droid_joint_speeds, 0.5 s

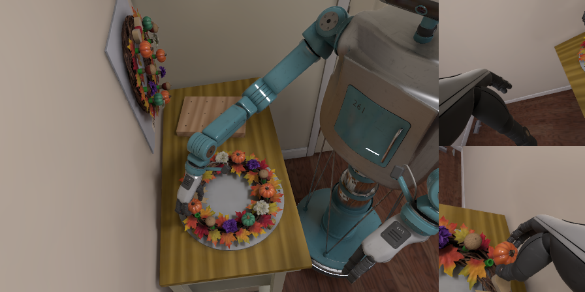R joints 49 17 -31 63 32 -61 2, 633 -196 134, -1 0 -100, 96 29 0, 45, tips 16 16 124, 22 76 125, 4 77 125. L joints 120 67 -108 134 67 -73 72, 421 250 357, 0 0 -100, -100 0 0, 96, tips 15 12 123, 21 -106 124, 4 -106 125. Torso joints 404. Base. Camera 743 291 1046, -27 -55 -79, -83 55 -10

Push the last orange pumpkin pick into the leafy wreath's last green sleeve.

[-0.04, -0.07, -0.01, -0.25, 0.00, 0.24, -0.10, 0.71, 0.004, 0.049, -0.015, -0.003, -0.032, -0.008, -0.001, -0.017, -0.004, 0.00, 0.00, 0.00, 0.00, 0.00, 0.00, 0.00, 0.00, 0.000, 0.000, 0.000, 0.000, 0.000, 0.000, 0.000, 0.000, 0.000, 0.000, 0.000, 0.000, 0.000]
